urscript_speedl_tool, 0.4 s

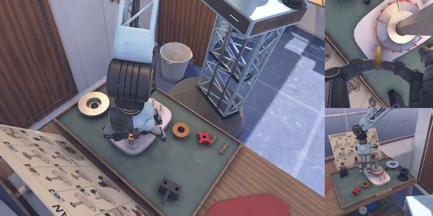R -51 609 361, -4 99 13, 96 0 27, 12, tips 0 -21 158, 30 94 176, 0 15 161, -30 96 176. Camera 699, 5 79 61, 100 -7 0

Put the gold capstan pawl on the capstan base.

speedl(in_tool([-0.002, 0.001, 0.012, 0.00, 0.00, 0.00]), a=5)
rq_move(255)
set_thumb([0.000, 0.000, 0.000])
set_index([0.000, 0.000, 0.000])
set_middle([0.000, 0.000, 0.000])
set_ring([0.000, 0.000, 0.000])
